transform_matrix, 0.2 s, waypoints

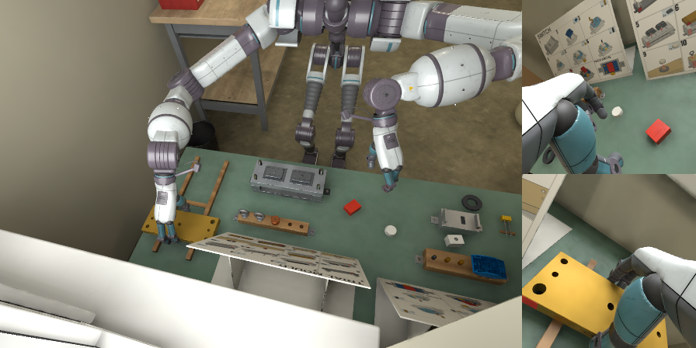R 936 -386 41, 0 1 -100, 100 0 0, 90, tips 22 4 154, 33 115 155, 9 115 155. L 695 213 139, 0 0 -100, -85 -52 0, 41, tips 22 -16 146, 22 -100 148, 8 -54 93. Base. Camera 1256 87 925, -52 -24 -82, -26 96 -11
right matrix: -0.005 1.000 0.003 0.936 1.000 0.005 0.006 -0.386 0.006 0.003 -1.000 0.041; gripper: 0.090; thumb: 0.022 0.004 0.154; index: 0.033 0.115 0.155; middle: 0.009 0.115 0.155
left matrix: 0.521 -0.853 0.001 0.695 -0.853 -0.521 0.000 0.213 0.000 -0.001 -1.000 0.139; gripper: 0.041; thumb: 0.022 -0.016 0.146; index: 0.022 -0.100 0.148; middle: 0.008 -0.054 0.093
base: 0.000 0.000 0.000

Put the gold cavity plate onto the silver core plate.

right matrix: -0.003 1.000 0.003 0.931 1.000 0.003 0.006 -0.386 0.006 0.003 -1.000 0.055; gripper: 0.075; thumb: 0.023 0.030 0.153; index: 0.033 0.101 0.156; middle: 0.008 0.102 0.154
left matrix: 0.521 -0.853 0.000 0.695 -0.853 -0.521 0.000 0.213 0.000 0.000 -1.000 0.139; index: 0.022 -0.101 0.148
